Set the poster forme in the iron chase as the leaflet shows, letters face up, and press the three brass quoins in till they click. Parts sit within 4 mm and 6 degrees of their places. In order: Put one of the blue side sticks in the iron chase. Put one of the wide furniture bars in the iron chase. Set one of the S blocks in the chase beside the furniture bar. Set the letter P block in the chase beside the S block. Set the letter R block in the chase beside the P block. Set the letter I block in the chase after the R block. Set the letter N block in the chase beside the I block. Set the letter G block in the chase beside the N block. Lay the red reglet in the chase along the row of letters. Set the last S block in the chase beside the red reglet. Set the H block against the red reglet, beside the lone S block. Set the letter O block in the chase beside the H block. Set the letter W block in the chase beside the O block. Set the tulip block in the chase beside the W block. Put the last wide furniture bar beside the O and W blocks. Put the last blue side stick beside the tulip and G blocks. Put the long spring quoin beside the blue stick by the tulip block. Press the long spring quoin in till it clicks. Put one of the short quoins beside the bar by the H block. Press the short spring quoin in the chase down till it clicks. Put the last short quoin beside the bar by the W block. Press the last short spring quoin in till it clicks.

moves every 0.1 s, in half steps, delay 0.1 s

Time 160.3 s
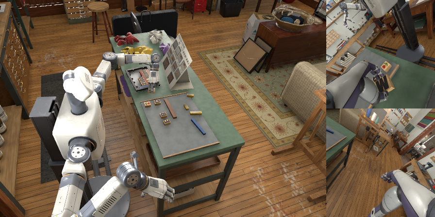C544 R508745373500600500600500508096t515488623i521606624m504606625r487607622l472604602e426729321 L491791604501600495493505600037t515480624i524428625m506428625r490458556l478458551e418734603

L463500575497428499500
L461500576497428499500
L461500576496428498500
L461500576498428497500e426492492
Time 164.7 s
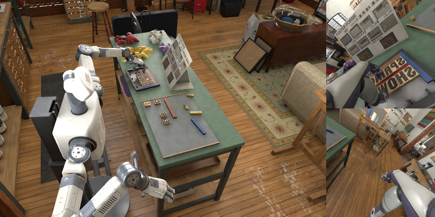C544 R508745373500600500600500508096t515488623i521606624m504606625r487607622l472604602e426729321 L468792649500600501408500462050t514486625i524421626m506421626r490460566l479461559e383716596

L522496406
L518498432499504498500e501462490
L515502443l500500501e523436489
L514502441498504501500e545416486
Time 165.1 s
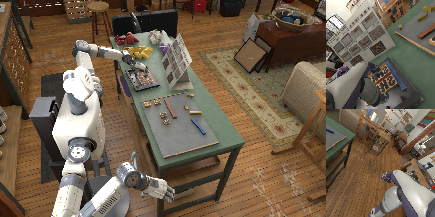C544 R507745373500600500600500508096t515488623i521606624m504606625r487607622l472604602e426729321 L472791633500600501406500465051t514486625i524421626m506420626r490460566l479461559e383706593

L518500432498504501500e561406481
L521500421500504500500e574406476
L521502414499504498500e580412470
L525502400499506498500
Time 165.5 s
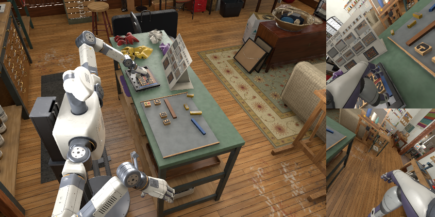C544 R508745373500600500600500508096t515488623i521606624m504606625r487607622l472604602e426729321 L476791618500600500406500467051t514486625i524421626m506420626r490460566l478461560e398687588

L531500378500506500500
L533502363498508501500e609430448
L534502360498508501500e589454455
L532506372498508501500e569474467
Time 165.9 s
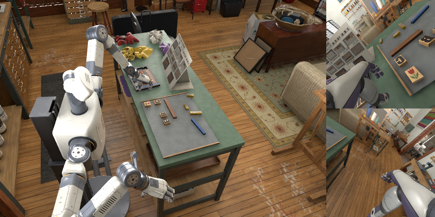C544 R508745373500600500600500508096t515488623i521606624m504606625r487607622l472604602e426729321 L483791592500600500404500472051t514486625i524421626m506420626r490460566l478461560e419672578

L524512391500506500500e561488478
L517522425e539510500
L508530463e520526523
L503528489e506528526
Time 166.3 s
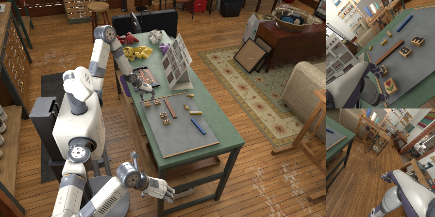C544 R508745373500600500600500508096t515488623i521606624m504606625r487607622l472604602e426729321 L486795575500600501403500475051t514486625i524421626m506420626r490460566l478461560e429673577

hold
hold
hold
L500500500
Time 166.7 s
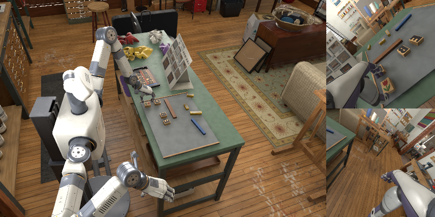C544 R507745373500600500600500508096t515488623i521606624m504606625r487607622l472604602e426729321 L486797575500600500403500475051t514486625i524421626m506420626r490460566l478461560e429675579

L501504502
L501518502e499520519
L501530502t501495500i500505500m500506500e499534531
L498534501e503536529
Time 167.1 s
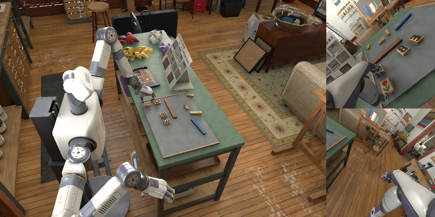C544 R508745373500600500600500508096t515488623i521606624m504606625r487607622l472604602e426729321 L486800575500600500403500475049t515485625i524422626m506421626r490460566l478461560e429678582

L498528501t500495500i500506500m500506500
L500516500t500496500i500506500m500506500
Lt500501500i500506500m500503500
Lt500496499i499502499m500502498
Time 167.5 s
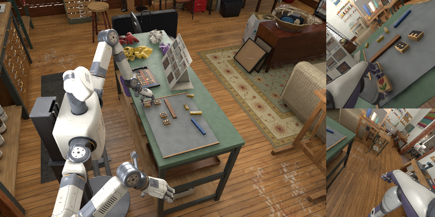C544 R508745373500600500600500508096t515488623i521606624m504606625r487607622l472604602e426729321 L486803575500600500403500475040t515482625i524428626m506428626r490460566l478461560e430682584

Lt501488498i499504499m500504498r500499498l501500498
Lt502481496i499506498m500507497r500500497
Lt502482496i499508498m500508498r500500497l501500497
Lt501482496i499509498m500509498r500500497
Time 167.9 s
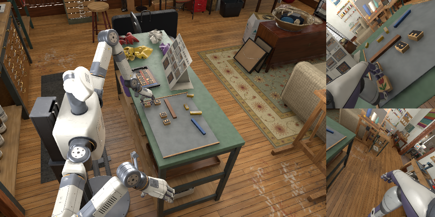C544 R508745373500600500600500508096t515488623i521606624m504606625r487607622l472604602e426729321 L486804575500600500403500475038t515480624i524428625m506428625r490460563l479461558e430682584

Lr500500497l500500497
Lt501483497r500500497
Lr500500497l500500498
Lr500500497l500499498
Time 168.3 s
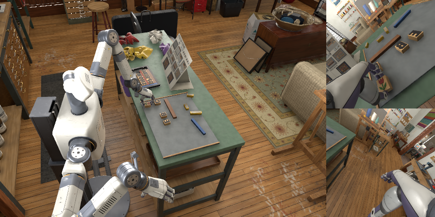C544 R508745373500600500600500508096t515488623i521606624m504606625r487607622l472604602e426729321 L486804575500600500403500475038t515480624i524428625m506428625r490460560l479460555e430682584

L500484500
L500460500r500499498l500499498
L494442522e449458476
L482438557499498498500
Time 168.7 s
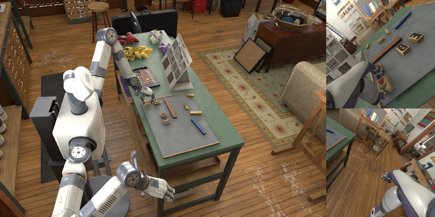C544 R508745373500600500600500508096t515488623i521606624m504606625r487607622l472604602e426729321 L486797577500600501403500475038t515480624i524428625m507428625r491459557l478459552e425676581

L471452593500496496500r499499499l500499499
L463476616500494496500
L462494629501494497500
L462500629502494496500r500498499
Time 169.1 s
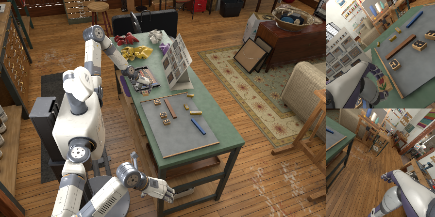C544 R507745373500600500600500508096t515488623i521606624m504606625r487607622l472604602e426729321 L479791598503600500404503471037t515480624i524428625m507428625r490459556l478458551e406678583

L461500632502492496500
L459500628502492496500
L460500630502494496500
L460500630502494496500e451564524
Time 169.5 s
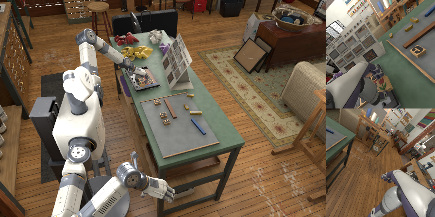C544 R507745373500600500600500508096t515488623i521606624m504606625r487607622l472604602e426729321 L472791624506600501406506467037t515480624i524428625m507428625r490457556l478458551e393689588

L461500632502494496500e461568525
L461500632501492495500e475568524
L460500630503492494500
L461502627504494495500
